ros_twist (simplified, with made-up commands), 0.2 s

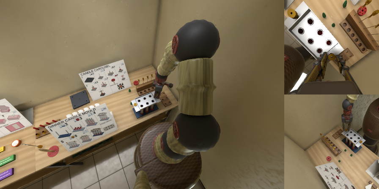R 416 -156 1019, 1 0 -100, 79 -62 1, 34. Base. Camera 36 161 1846, 45 -21 -87, -43 -90 0

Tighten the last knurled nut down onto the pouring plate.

twist: {linear: {x: 0.008, y: -0.003, z: 0.001}, angular: {x: -0.03, y: 0.02, z: 2.24}}
gripper: {position: 0.034}
cmd_vel: {linear: {x: 0.000, y: 0.000}, angular: {z: 0.00}}
